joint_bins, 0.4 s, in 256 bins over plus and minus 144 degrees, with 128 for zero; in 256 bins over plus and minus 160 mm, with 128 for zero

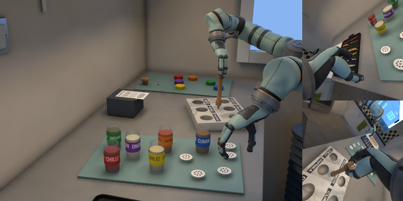R joints 95 96 -58 116 146 -77 -1, 458 -227 175, 0 0 -100, 39 92 0, 20, tips 12 23 104, 20 56 105, 5 56 105. L joints 108 63 -79 76 101 -76 62, 697 240 137, 0 0 -100, -100 0 0, 55, tips 12 -5 104, 20 -73 106, 5 -73 105. Torso joints 153. Base. Camera 1140 850 530, -33 -88 -35, -93 36 -1

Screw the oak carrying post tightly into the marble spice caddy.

127 128 128 129 127 129 127 17 128 128 128 128 128 128 128 128 128 128 128 128 128 128 128 128 174 128 128 128 128 128 128 128 128 128 128 128 128 128
